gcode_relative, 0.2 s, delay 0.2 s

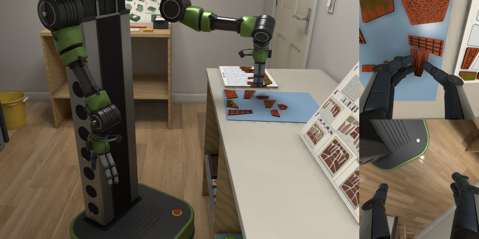R 58 -219 650, 12 -9 -99, 94 -32 14, 126, tips 0 -75 146, 12 74 147, -12 74 147. L 397 351 890, 2 0 -100, -36 93 -1, 16, tips 0 16 144, 12 -20 146, -12 -16 147. Base. Camera 804 -941 1347, -46 77 -43, 85 52 1

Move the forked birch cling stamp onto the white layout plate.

T2 G91 G1 X-7.6 Y20.5 Z1.1 A-1.5 B-6.9 C22.5 S1.8
